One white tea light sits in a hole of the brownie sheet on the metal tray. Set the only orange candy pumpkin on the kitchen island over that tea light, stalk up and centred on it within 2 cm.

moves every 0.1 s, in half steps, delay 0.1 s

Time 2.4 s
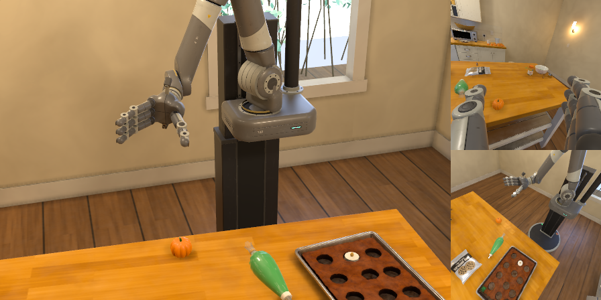C527 R445687651480518404402488518152t500408676i530590678m500590678r470590678e505592743

hold
Ri500503499r500503499
Ri500513494r500513494
Ri500521490r500521490
Ri500528482r500528482
Ri500521485r500521485
Ri500512490r500512490
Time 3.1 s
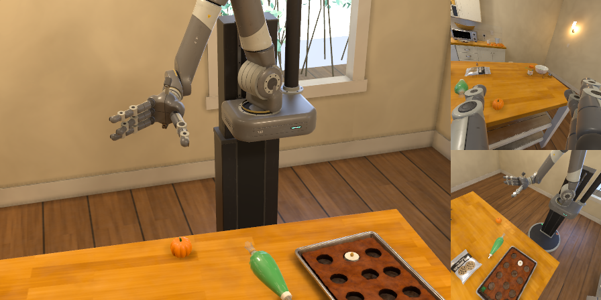C527 R445687651480518404402488518152t500407676i530615665m500590678r470615665e505592743

hold
Ri500508494r500508494
Rt500501500i500507494m500499500r500507494
R504504493503502499500t500509500m500491500
R509512482509504497500t500512500m500488500
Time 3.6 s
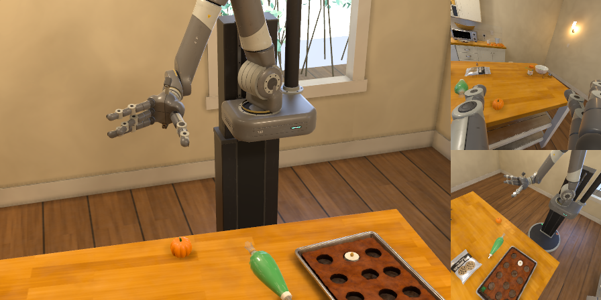C527 R445688650480519404402488518152t500409676i530624658m500588679r470624658e506592743

R516524465518508495500t500511500m500489500
R522534450526512493500t500509499m500490499
R524542442532514492500t500508499m500489499
R528544440533514491500t500507500m500489500
R528544440533516491500t500507500m500488500
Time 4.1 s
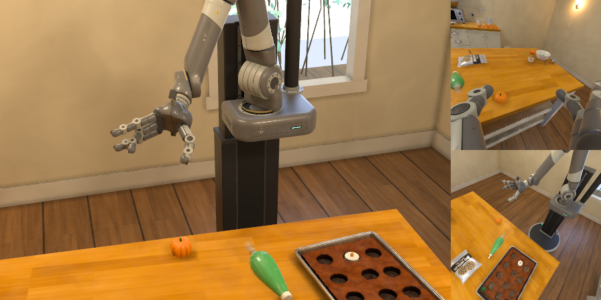C527 R451698637473542413404490525121t500425676i530625657m500569678r470625657e511591741

R527546441533516491500t500507500m500487500
R524538453527512492500t500507500m500488500
R516524469518506495500t500508500m500495500
R508514484511504498500t500508500m500497500
R506512487509504497500t500509500
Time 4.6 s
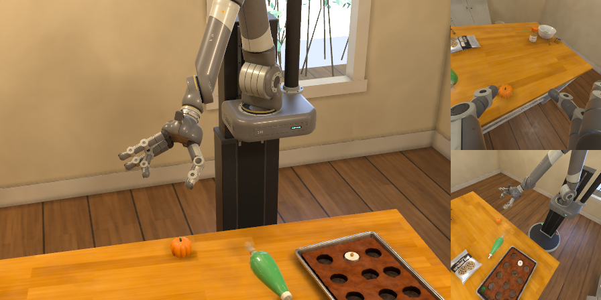C527 R456707627468560427406490532099t500434676i530625657m500556678r470625657e511592734

R508512484509504497500t500509500
R507512483508504498500t500505500i500499501m500488499r500499501
R507514486508504498500t500501499i500500499m500499500r500500499
R507514486509504497500t500502499
R509516479512504496500t500502500
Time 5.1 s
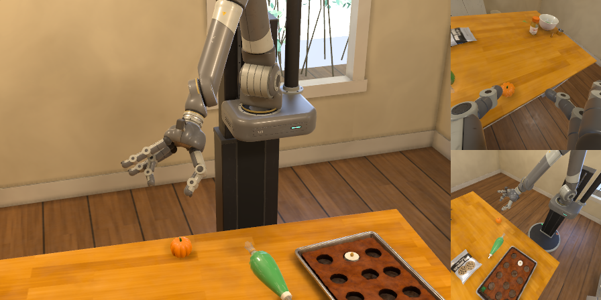C527 R458711622468567433407490535088t500441676i530622659m500552678r470622659e513593729

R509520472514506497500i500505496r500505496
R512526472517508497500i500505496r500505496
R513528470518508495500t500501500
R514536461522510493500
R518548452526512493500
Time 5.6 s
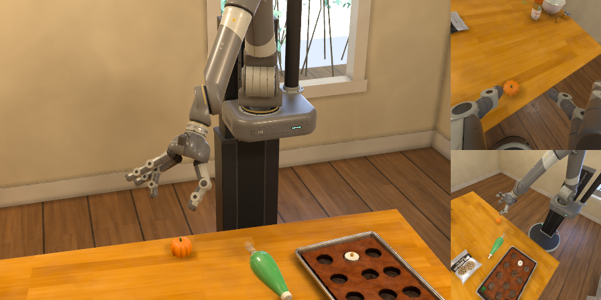C527 R461719614467579448409488540088t500443676i530625657m500554678r470625657e518598715

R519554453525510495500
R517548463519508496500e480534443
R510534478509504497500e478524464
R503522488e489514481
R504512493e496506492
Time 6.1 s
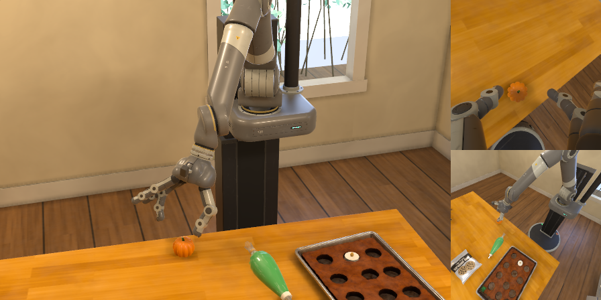C527 R465730606467586462411485543088t500443676i530625657m500554678r470625657e516606702

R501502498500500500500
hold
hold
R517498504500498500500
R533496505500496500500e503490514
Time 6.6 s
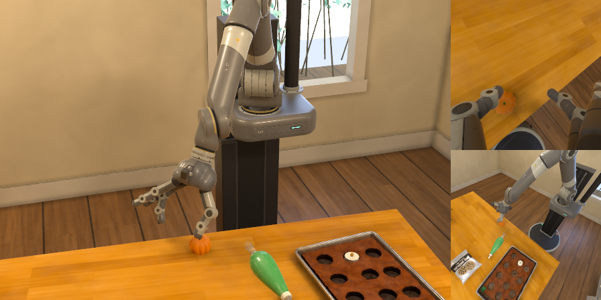C527 R466731606468587462411485543088t500443676i530625657m500554678r470625657e516606702

R548498508498492499500e501488517
R551504510498492499500e502490516
R543506507500494500500e502494511
R528504504500496500500
R512502503
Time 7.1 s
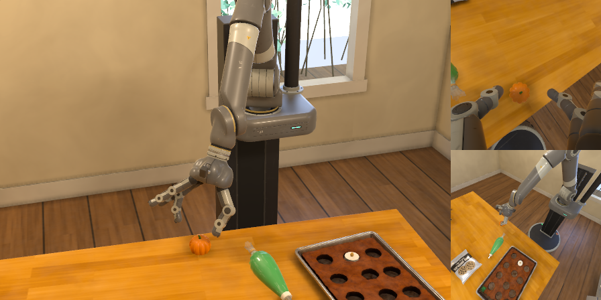C527 R478731608470586459409486538088t500443676i530625657m500554678r470625657e517603705

hold
hold
hold
R498510499t500505500m500495500
R498520499
R499530497503498499500m500495500e491512482
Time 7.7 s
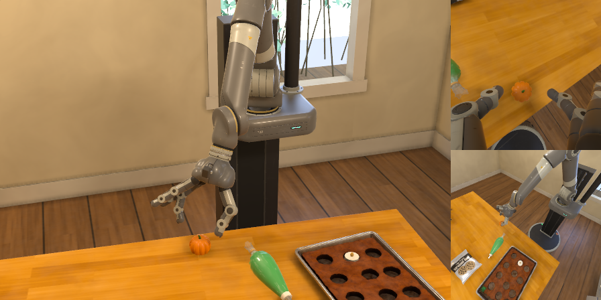C527 R478733608470586459408486538085t500445676i530625657m500552678r470625657e517604704

R501536498t500505500m500495500e490514479
R497536501t500505500m500495500
R502536501t500505500m500495500
R502530501t500505500m500495500
R500524500t500505500m500495500
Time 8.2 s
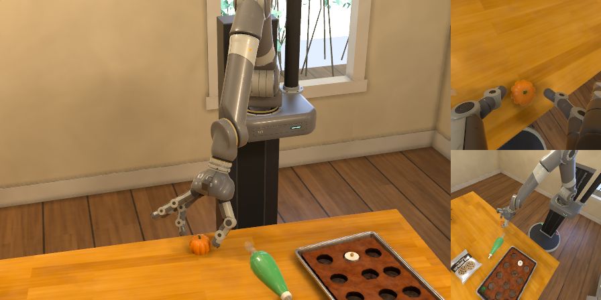C527 R478742608471587460408486537071t500451676i530625657m500545678r470625657e517608698

R498516499t500505500m500495500
R500510500t500505500m500495500
R500504500t500505500m500495500
Rt500505500m500495500
Rt500505500m500495500
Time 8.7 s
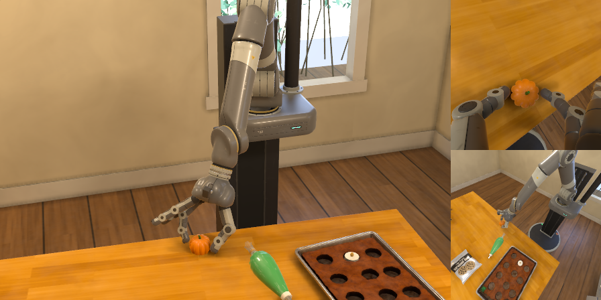C527 R478745608471587460408486537058t500457676i530625657m500538678r470625657e518610696

R500500500t500505500m500495500
Rt500501500m500498500
Rt500504499i500498502m500494499r500498502
Rt500506498i500494505m500489497r500494505
Rt500508498i500493506m500487497r500493506
Rt500509498i500492506m500487497r500492506
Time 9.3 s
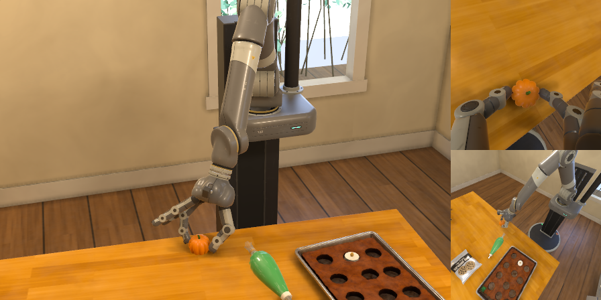C527 R478745608471587460408486537052t500460676i530620661m500535678r470620661e518610696

Ri500492506r500492506
R500498500i500492506r500492506
R500488500i500492505r500492505
R500474500i500492505r500492505
R503454502500498500500i500492505r500492505
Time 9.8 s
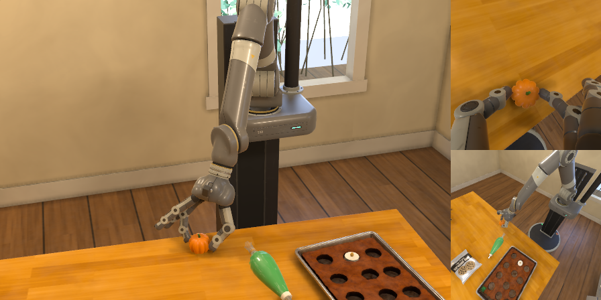C527 R478743608471587460408486537052t500461676i530609669m500535678r470609669e517608698

R509438501500494500500i500492505r500492505
R527424499500488500500i500492505r500492505
R544418498500484500500
R567428497500480500500
R585446494500480500500
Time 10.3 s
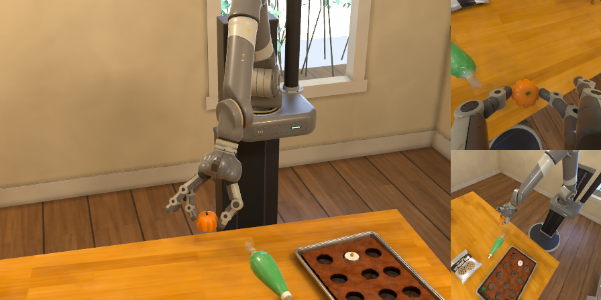C527 R487723607475586456404486526052t500461676i530599675m500535678r470599675e514600713

R597466492501480498500
R601480493501478498500
R601492493500480500500
R604498492500480500500e530498498
R605504491500480500500
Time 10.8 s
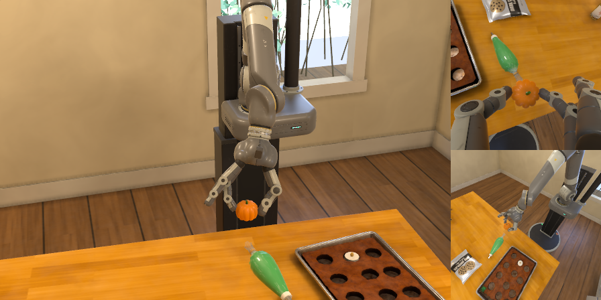C527 R515718605484587452401485507052t500461676i530599675m500535678r470599675e520597716

R602508491498480499500
R600514490499480497500
R602516488501478498500
R602520488500478500500
R600522487500480500500
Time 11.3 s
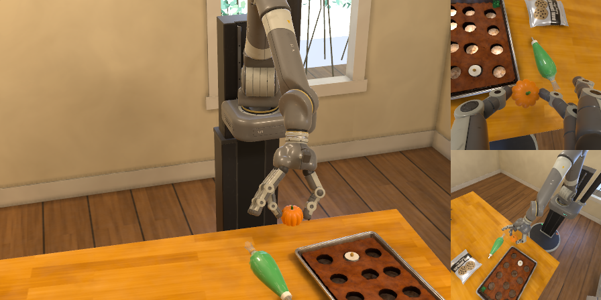C527 R543722602494587450402486487052t500461676i530599675m500535678r470599675e526600711

R590522488498484499500
R575522488498488499500
R553516492500492500500
R532510495
R514504497
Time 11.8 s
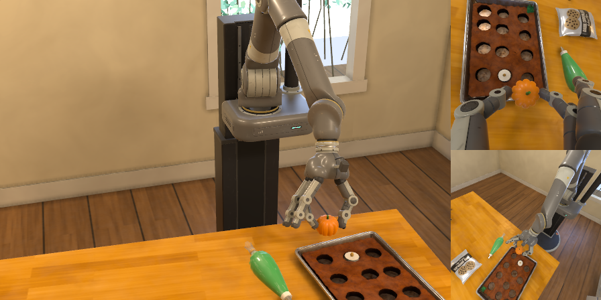C527 R562727600498587450404485477052t500461676i530599675m500535678r470599675e532604704

hold
R500500500
hold
R503500499
R512502493
R523504487
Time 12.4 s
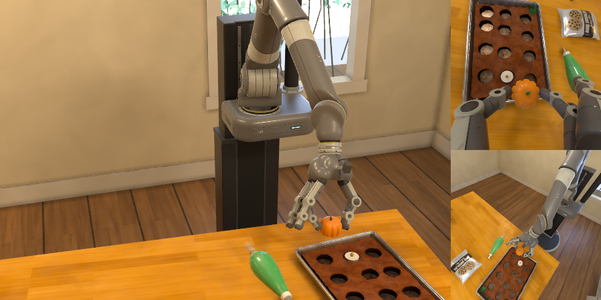C527 R563727599499586450404486478052t500461676i530599675m500535678r470599675e532604703

R536508478
R543514476
R543520476498500499500e531524475
R539524478e533524476
R530526484
